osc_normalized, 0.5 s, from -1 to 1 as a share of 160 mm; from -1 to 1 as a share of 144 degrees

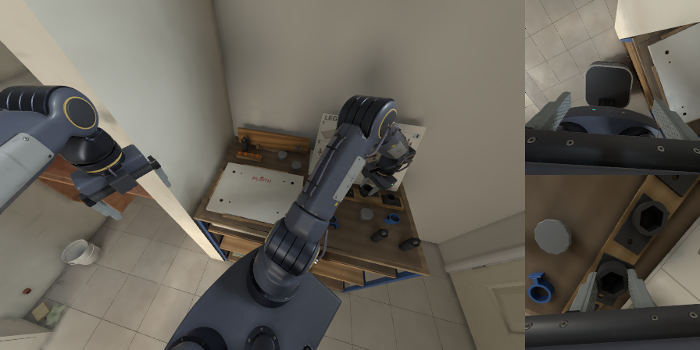R -19 -678 85, 0 -1 -100, 92 -38 0, 38. L 377 -15 366, 0 0 -100, 0 -100 0, 110. Base. Head -46 52. Camera 23 -57 726, 42 -44 -79, -73 -69 0

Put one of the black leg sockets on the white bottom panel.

[0.410, 0.351, 0.102, 0.000, 0.002, 0.389, 0.41, 0.000, 0.000, 0.000, 0.000, 0.000, 0.000, -1.00, 0.000, 0.000, 0.000, 0.000, 0.000]
